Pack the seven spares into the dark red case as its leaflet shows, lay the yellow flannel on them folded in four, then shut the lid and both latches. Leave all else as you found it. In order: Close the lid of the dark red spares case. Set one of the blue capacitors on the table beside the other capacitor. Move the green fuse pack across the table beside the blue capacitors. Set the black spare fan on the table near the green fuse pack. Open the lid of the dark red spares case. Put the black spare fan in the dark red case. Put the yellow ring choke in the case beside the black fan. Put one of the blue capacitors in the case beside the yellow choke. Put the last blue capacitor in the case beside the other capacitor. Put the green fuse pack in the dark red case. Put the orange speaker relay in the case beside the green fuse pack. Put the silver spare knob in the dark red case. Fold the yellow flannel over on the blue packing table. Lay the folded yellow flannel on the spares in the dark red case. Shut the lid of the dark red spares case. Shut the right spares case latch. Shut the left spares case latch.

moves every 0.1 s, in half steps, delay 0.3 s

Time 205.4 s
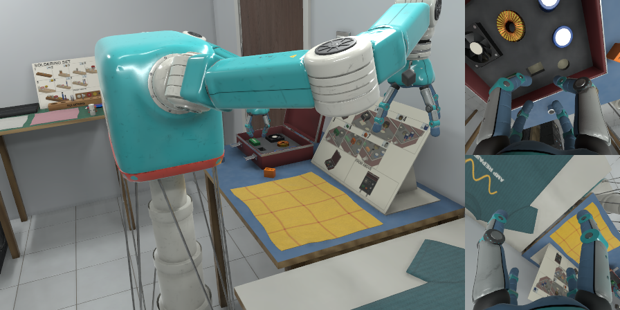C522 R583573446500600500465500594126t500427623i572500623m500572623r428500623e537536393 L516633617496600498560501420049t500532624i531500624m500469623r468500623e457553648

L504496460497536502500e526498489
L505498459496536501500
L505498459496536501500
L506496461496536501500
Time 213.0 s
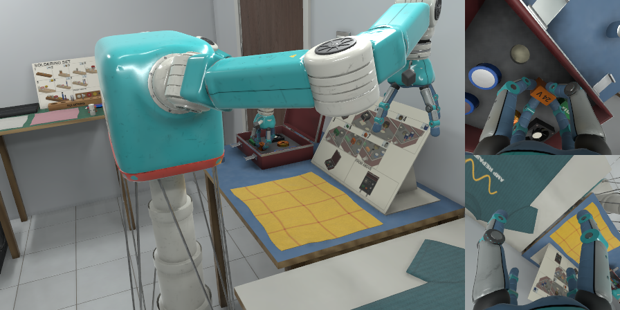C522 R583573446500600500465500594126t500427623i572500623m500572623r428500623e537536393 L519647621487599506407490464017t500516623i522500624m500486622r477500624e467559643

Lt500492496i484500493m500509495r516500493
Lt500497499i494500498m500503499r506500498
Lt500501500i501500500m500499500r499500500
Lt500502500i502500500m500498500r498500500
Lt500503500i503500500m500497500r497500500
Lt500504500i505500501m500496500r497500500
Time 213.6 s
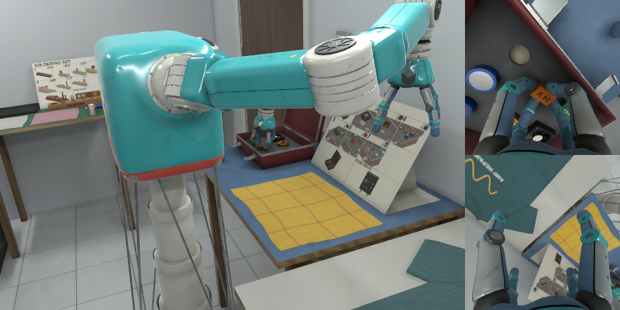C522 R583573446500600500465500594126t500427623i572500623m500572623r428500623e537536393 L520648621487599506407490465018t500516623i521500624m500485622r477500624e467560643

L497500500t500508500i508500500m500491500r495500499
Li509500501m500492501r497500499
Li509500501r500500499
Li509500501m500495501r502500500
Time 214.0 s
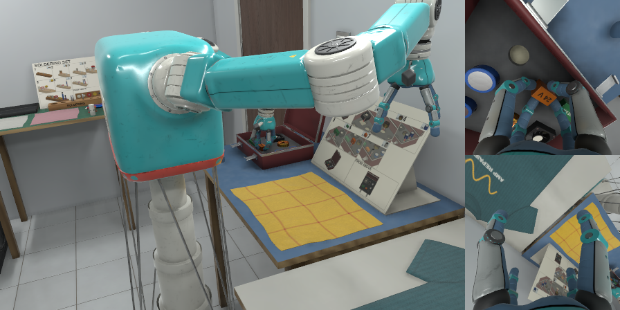C522 R583573446500600500465500594126t500427623i572500623m500572623r428500623e537536393 L520648621487599506407490465024t500520623i522500623m500482622r473500624e467560643

L498498501m500495501
L498488501m500495501r502500500
L499476498i500500501m500497501
L493458497t500497499i495500499m500505499r505500498
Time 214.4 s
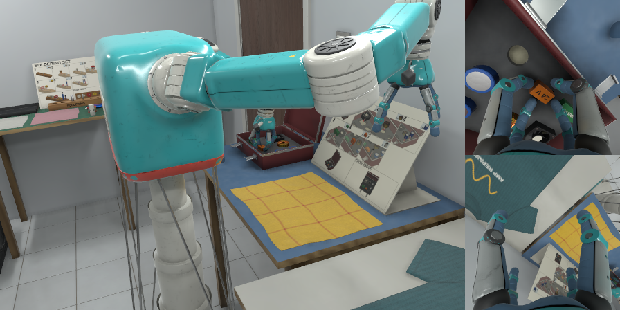C522 R583573446500600500465500594126t500427623i572500623m500572623r428500623e537536393 L519648621487599506407490465037t500527623i527500622m500476622r471500623e467560643

L479448495t500493497i489500497m500511496r510500496
L449454490501500502500t500500501i499500500m500501500r501500500
L420466484502500506500t500503501i499500501m500497501r497500501
L402482479503500508500r495500502
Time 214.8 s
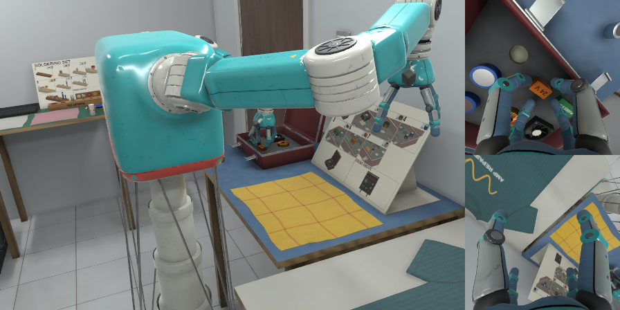C522 R583573446500600500465500594126t500427623i572500623m500572623r428500623e537536393 L519644621487599506407490465039t500526623i530500623m500473623r474500623e466557644

L396492479503500508500m500497501
L399500479503500508500
L406506482502500506500
L422518484501500504500
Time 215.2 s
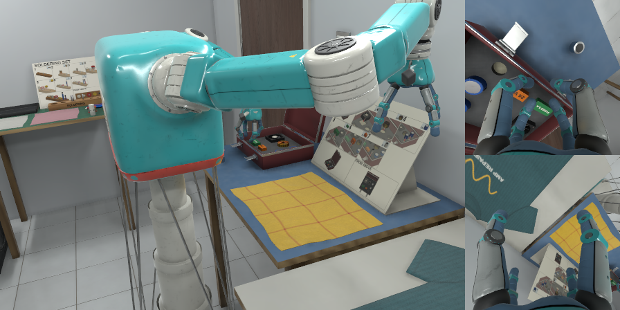C522 R583573446500600500465500594126t500427623i572500623m500572623r428500623e537536393 L504637618485599508407488465037t500526623i526500623m500475623r475500623e457551649

L443528489501500504500
L468534493
L489532498
L497518500
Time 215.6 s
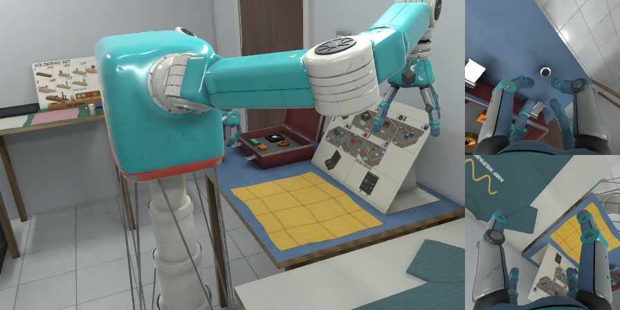C522 R583573446500600500465500594126t500427623i572500623m500572623r428500623e537536393 L484639614481598509408485464039t500527623i526500623m500474623r474500623e447550651

L499504498
hold
hold
L501510502500498500500
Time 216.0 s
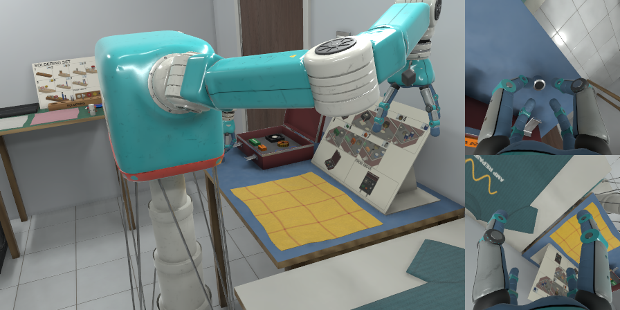C522 R583573446500600500465500594126t500427623i572500623m500572623r428500623e537536393 L480645613479597510408484464039t500527623i526500623m500474623r474500623e447554651

L502522503
L501528502e512512496
L500528500
L500522500
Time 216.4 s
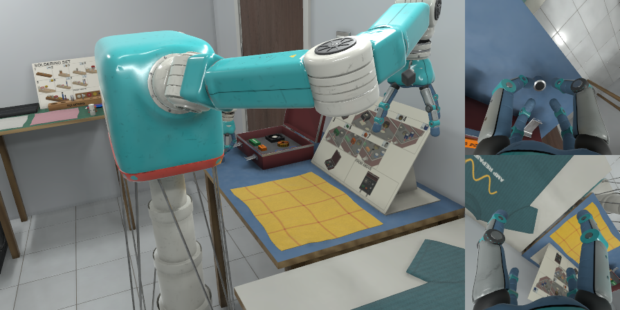C522 R583573446500600500465500594126t500427623i572500623m500572623r428500623e537536393 L480647613479597509408484464039t500527623i526500623m500474623r474500623e447555651

L499516498t500496500i496500500m500504500r504500500
L500510500t500488500i488500500m500512500r512500500
L498504501t500488500m500512500r512500500
L497500500t500498499i496500499m500504499r504500499
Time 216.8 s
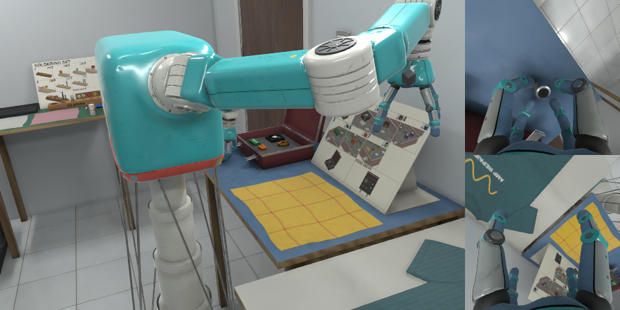C522 R583573446500600500465500594126t500427623i572500623m500572623r428500623e537537393 L480653613479597509408484464039t500527623i526500623m500474623r474500623e449558650

Lt500495497i492500496m500509495r508500496
Lt500491495i486500493m500515492r514500492
Lt500489495i485500492m500516492r516500492
L500494500
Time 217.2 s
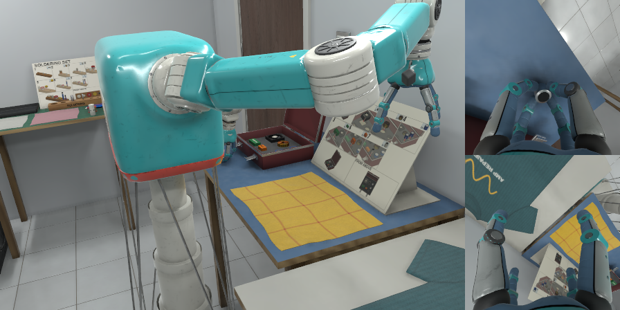C522 R583573446500600500465500594126t500427623i572500623m500572623r428500623e537536393 L481654613479597509408484464023t500518624i518500624m500482624r482500624e450559650

L500480500
L500462500
L503440498500494500500
L509426496499488498500
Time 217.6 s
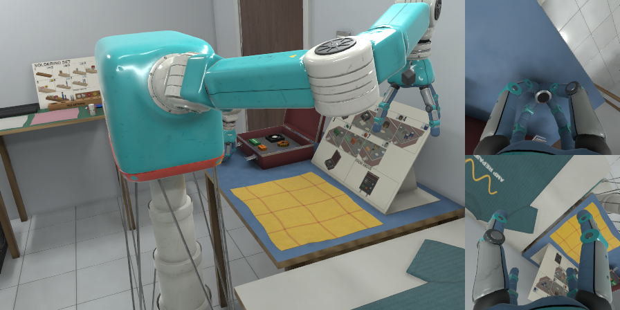C522 R583573446500600500465500594126t500427623i572500623m500572623r428500623e537536393 L480654613479597509408484464020t500517622i517500622m500483623r483500622e449559650

L519430496500478497500
L531442495502468499500
L543458491500464500500
L549472489500464500500
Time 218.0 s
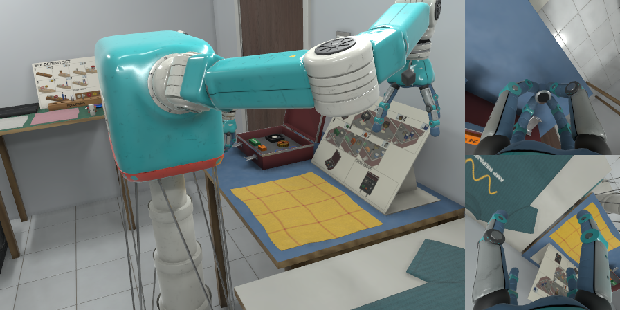C522 R583573446500600500465500594126t500427623i572500623m500572623r428500623e537536393 L481643613479598508410484460020t500517622i517500622m500483623r483500622e447552651

L551486488500464500500
L553494489500464500500
L555496488500466500500
L555496488500466500500
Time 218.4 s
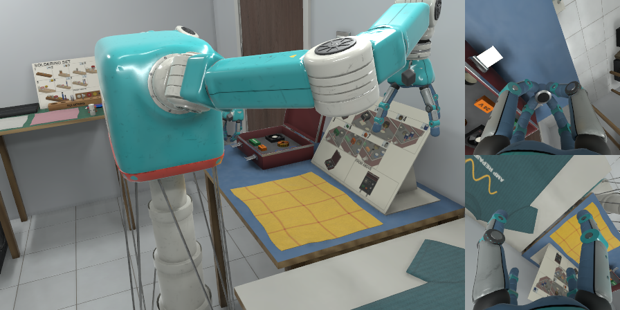C522 R583573446500600500465500594126t500427623i572500623m500572623r428500623e537536393 L490634611479598503423485438020t500517622i517500622m500483623r483500622e450549651

L559498487501464502500
L564502486501466502500
L568510485500476500500
L570520484502486499500
